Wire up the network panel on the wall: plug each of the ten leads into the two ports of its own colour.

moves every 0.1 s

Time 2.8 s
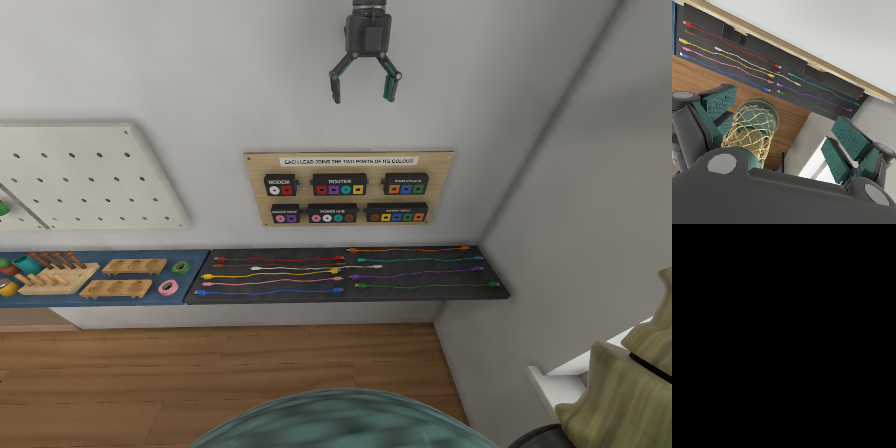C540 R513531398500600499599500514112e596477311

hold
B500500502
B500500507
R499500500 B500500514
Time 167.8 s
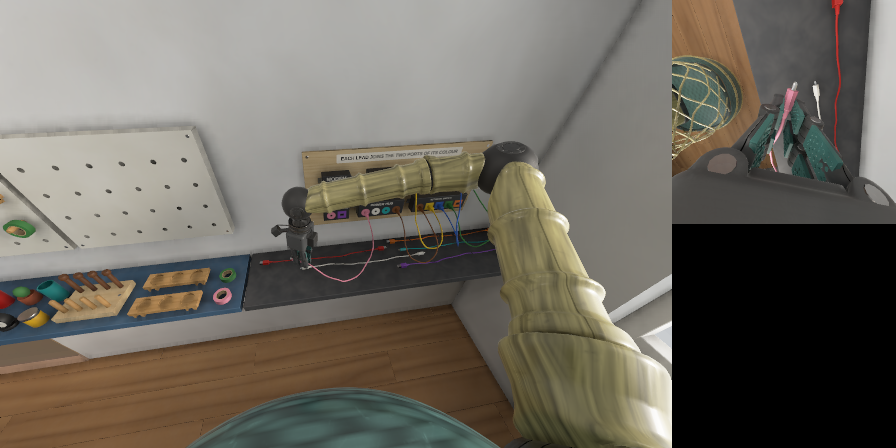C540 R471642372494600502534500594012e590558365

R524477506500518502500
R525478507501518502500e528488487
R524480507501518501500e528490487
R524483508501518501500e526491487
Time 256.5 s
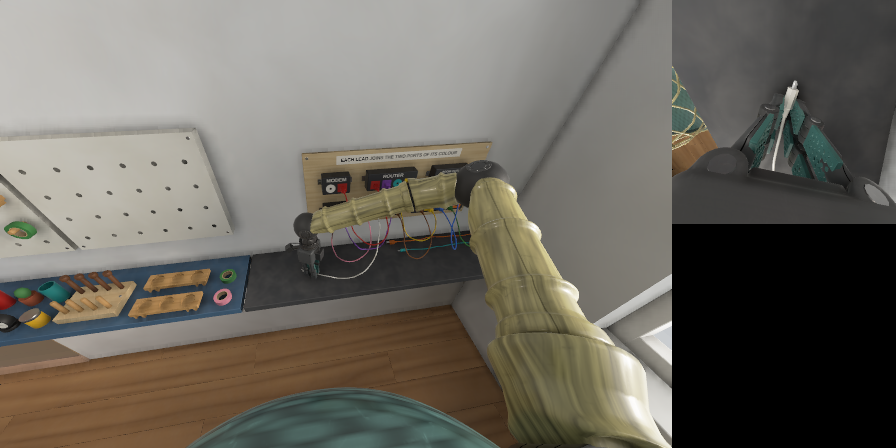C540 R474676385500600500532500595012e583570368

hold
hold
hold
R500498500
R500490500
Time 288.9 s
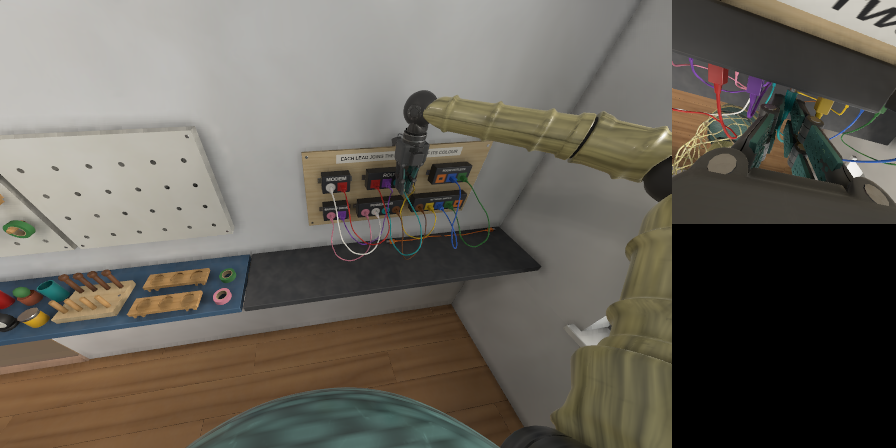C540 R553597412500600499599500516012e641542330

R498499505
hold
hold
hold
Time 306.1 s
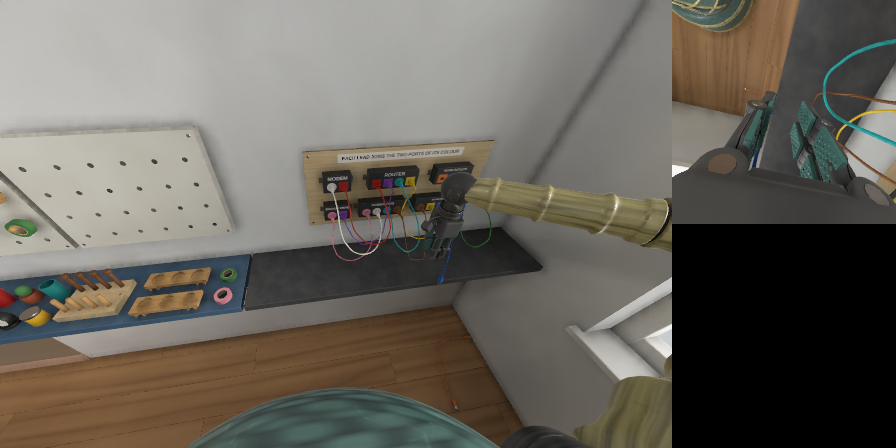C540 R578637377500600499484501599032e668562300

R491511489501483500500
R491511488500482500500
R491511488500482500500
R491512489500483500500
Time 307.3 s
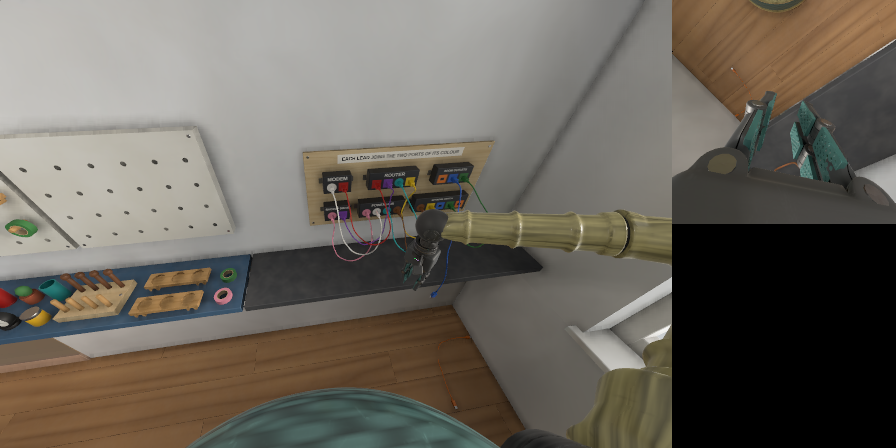C540 R561655362500600500427500568032e664564308

hold
hold
hold
hold
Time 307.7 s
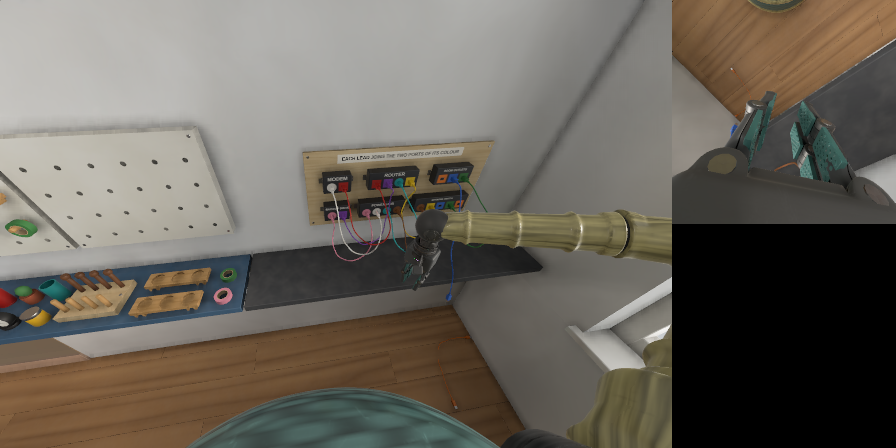C540 R561655362500600500427500568032e664564308

hold
hold
hold
hold
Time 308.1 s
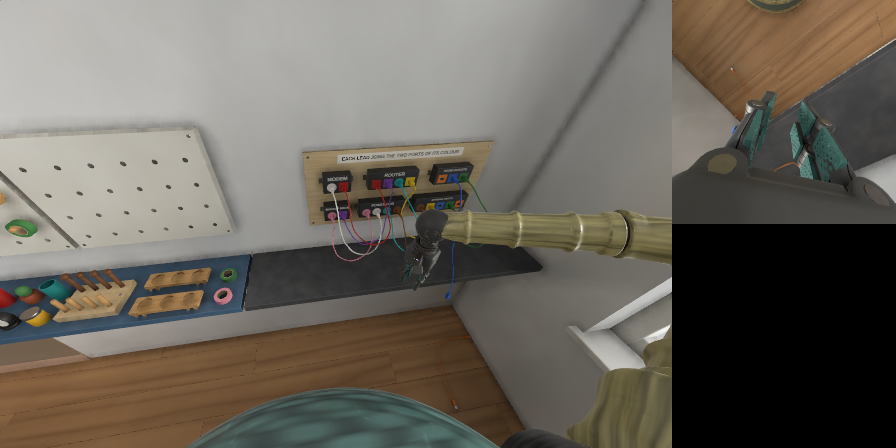C540 R561655362500600500427500568032e664564308

hold
hold
R501499492499503501500
R503497484498507502500
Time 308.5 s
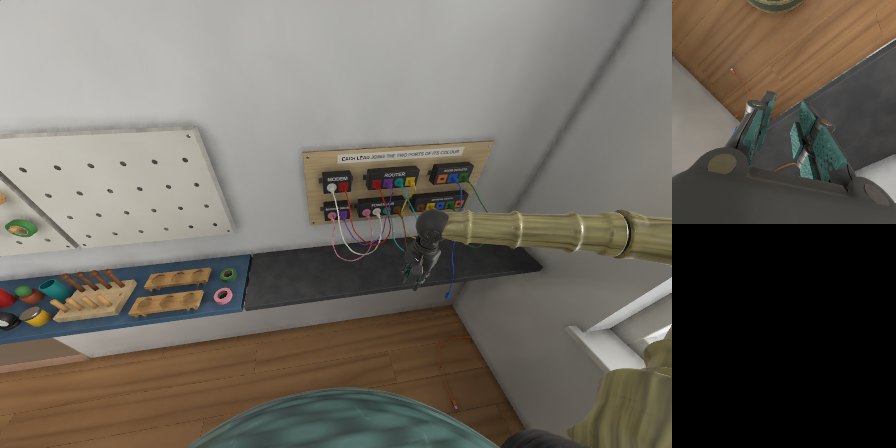C540 R561655361499600499428500570032e664565307

R506489478497512504500
R507481478497516505500
R507476484497518504500
R505474492498518503500
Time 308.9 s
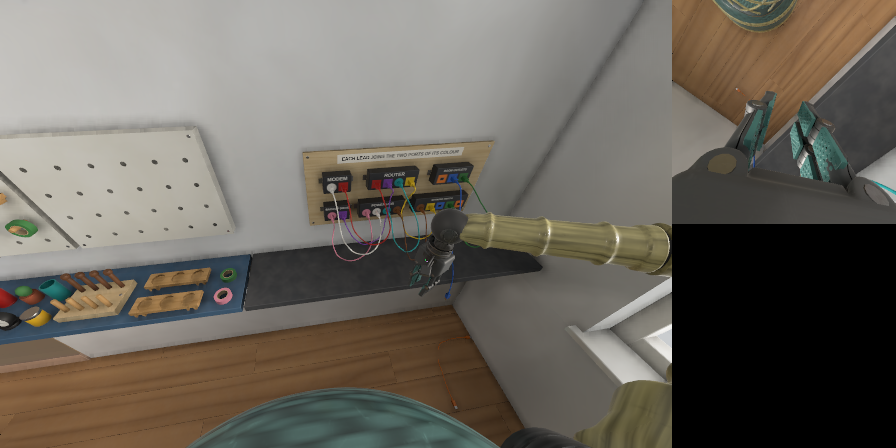C540 R564648352493600497445499584032e670567296

R504475499498518502500
R504475501499518501500
R504473503500519501500
R503470505500519502500
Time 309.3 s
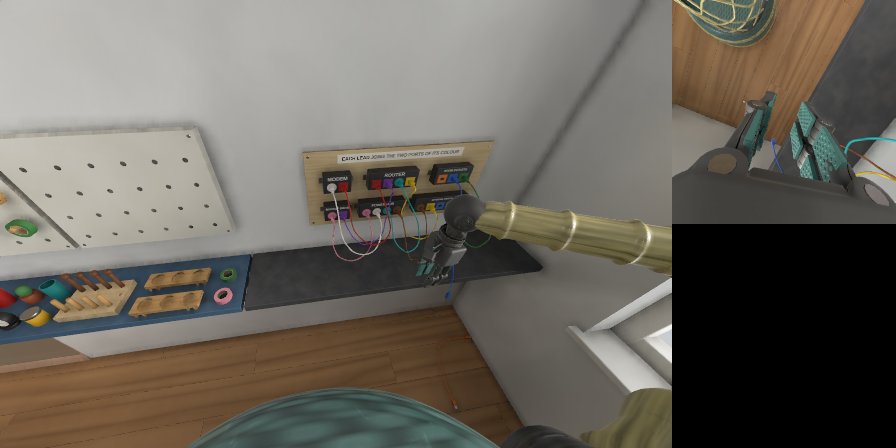C540 R566636353489599498471498596032e673567289

R503467507499518502500
R504466509499518502500
R505465512500519501500
R506465514500519501500e500497499
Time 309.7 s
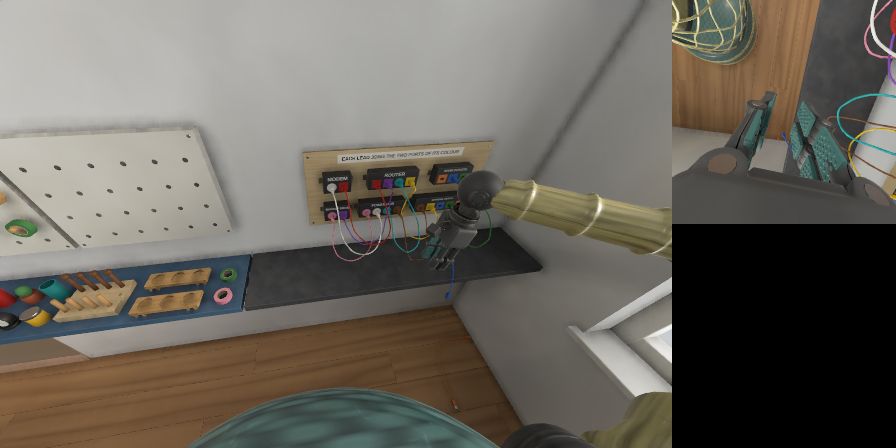C540 R568621357486599502499498600032e674565286

R508467517499518502500
R510470521499518502500
R513472524500519501500
R514474527500519501500
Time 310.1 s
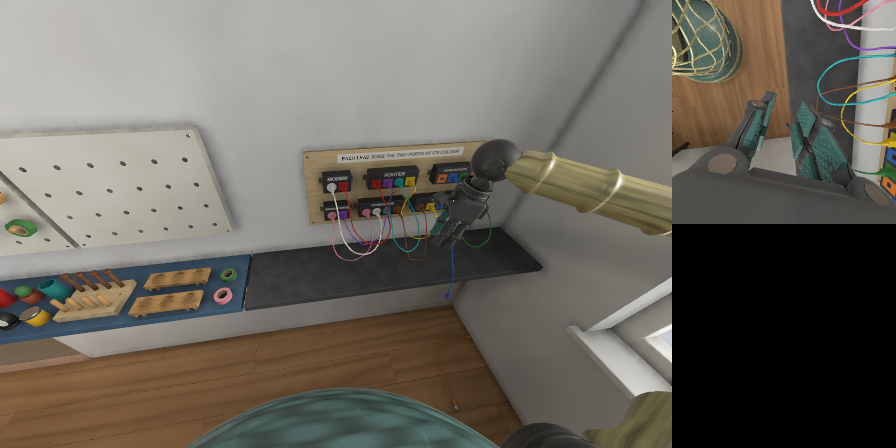C540 R572609364485599504523499597032e674563287

R515477527500518502500
R515480528501518501500
R515485526502519501500
R514488524502519501500
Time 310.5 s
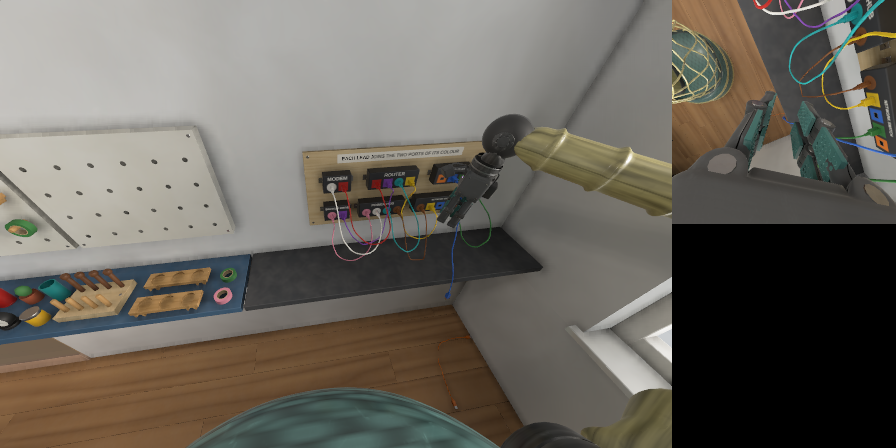C540 R579599377484598510553500585032e673560288

R514490523502518501500
R515490525502519501500
R515491526502519501500
R516492527501518500500
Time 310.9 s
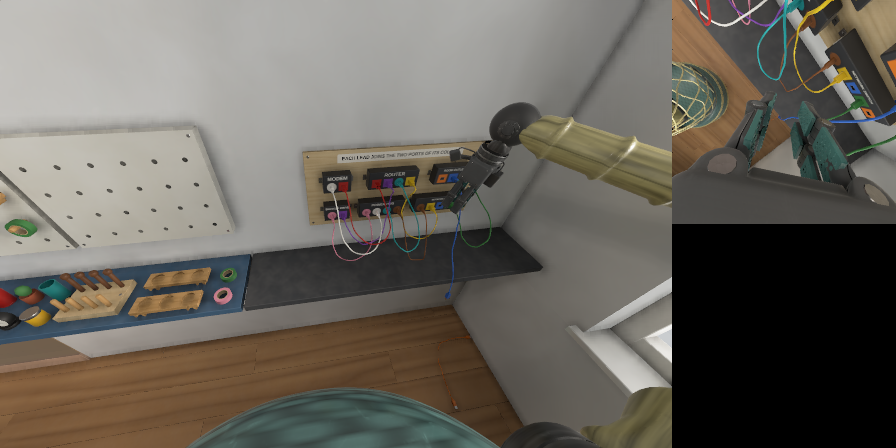C540 R585596387486598516572499569032e672558290

R517493528501518500500
R518494530502519501500e496498509
R519494530502519501500
R520495531502519501500
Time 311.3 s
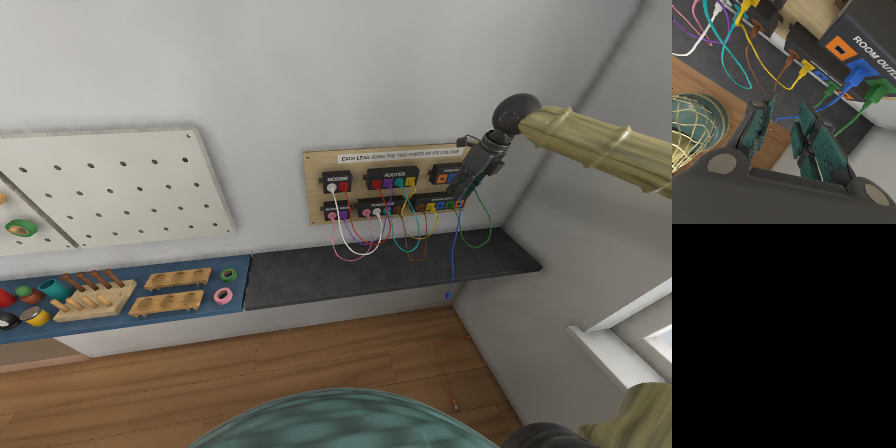C540 R594593401490597521590500544032e670556294

R519496532502519500500
R519497532502518500500
R515497526502513500500
R511498517502509500500
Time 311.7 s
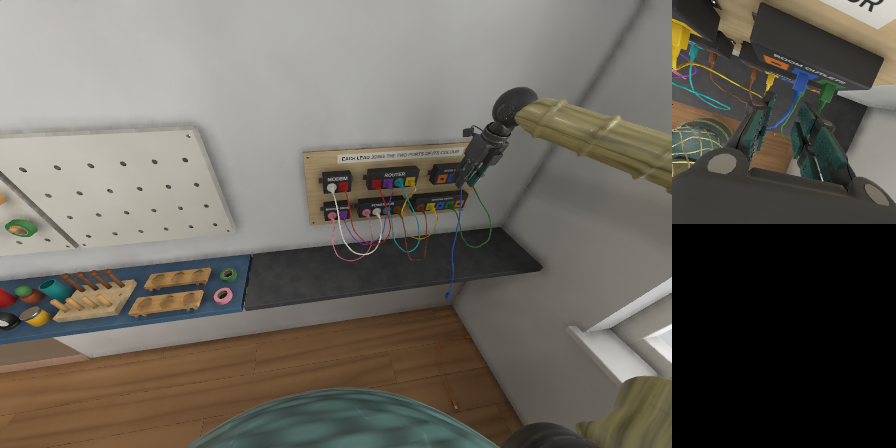C540 R602592414495597524598500520032e667552298

R505498508501505500500
hold
R499499500
hold
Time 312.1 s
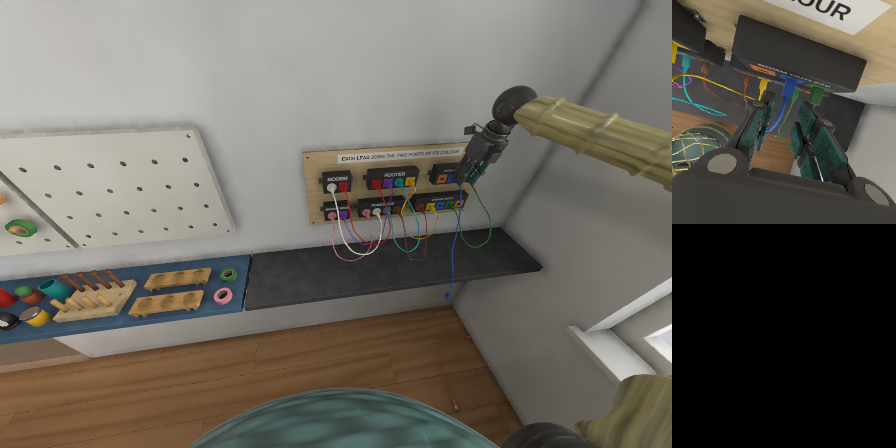C540 R604591417496597525599500516032e666552299

hold
R497508505
R496515510
R497517509
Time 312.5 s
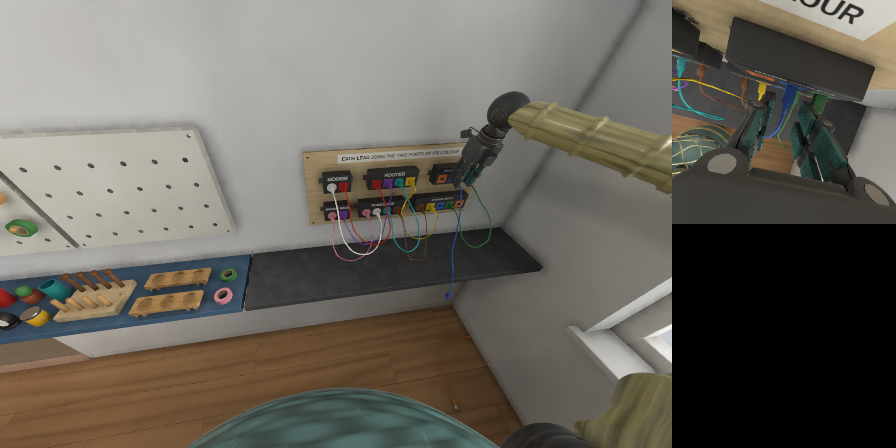C540 R603595419496597525599500516032e665552301

R498514505
R499507501
hold
hold
